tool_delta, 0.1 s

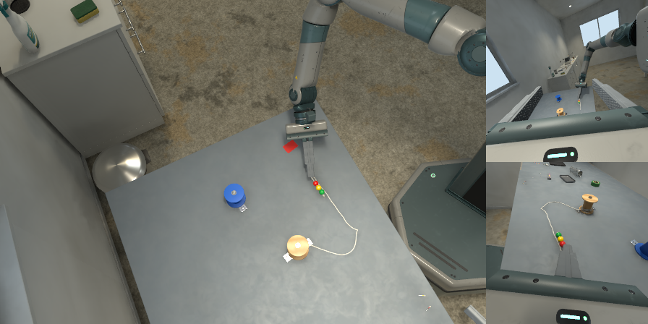R 57 1477 615, 6 59 -81, -100 0 -7, 0. L 396 1066 167, -62 7 78, 78 16 61, 128. Camera 2305, -10 91 41, 99 11 0

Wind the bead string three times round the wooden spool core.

R498501500500500500500 L500500500500500500500
